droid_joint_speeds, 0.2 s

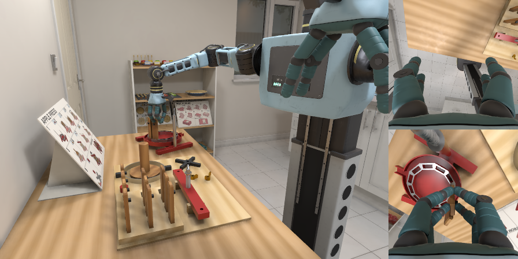R joints 68 105 -84 97 -87 75 137, 320 -578 928, -1 -1 -100, 82 58 -1, 0, tips 19 -6 130, 19 7 131, -19 9 131, -19 -13 131. L joints 125 66 -99 108 -69 108 -45, 409 291 1167, 0 0 -100, 0 -100 0, 112, tips 19 66 131, 19 -66 131, -19 -66 131, -19 66 131. Torso joints 721. Base. Camera 744 470 1212, -49 -82 -28, -86 51 0

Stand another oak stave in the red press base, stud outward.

[0.00, 0.00, 0.00, 0.00, 0.00, 0.00, 0.00, 0.92, 0.000, -0.065, 0.010, 0.000, 0.059, 0.007, 0.000, 0.051, 0.010, 0.000, -0.041, 0.009, 0.00, 0.00, 0.00, 0.00, 0.00, 0.00, 0.00, 0.00, 0.000, 0.000, 0.000, 0.000, 0.000, 0.000, 0.000, 0.000, 0.000, 0.000, 0.000, 0.000, 0.000, 0.000, 0.000, 0.00]
